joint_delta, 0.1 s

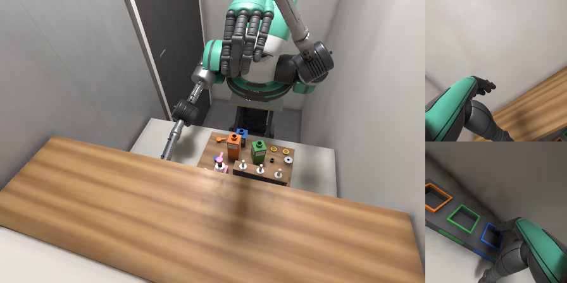R joints 80 13 -35 41 36 -60 3, 782 -193 69, 7 2 -100, 99 15 8, 96, tips 15 -10 123, 24 104 125, 6 105 125, -10 40 66, -22 39 59. L joints 135 -5 -40 48 30 -97 32, 584 3 625, 49 0 -87, -87 0 -49, 96, tips 15 12 123, 21 -106 124, 4 -106 125, -13 -107 122, -28 -104 102. Torso joints 185. Base. Camera 937 80 855, -57 -23 -78, -28 96 -8

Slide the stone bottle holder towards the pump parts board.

R517495521442563518369500t500500500i500500500m500500500r500500500l501500500 Lt500500500 B500500500
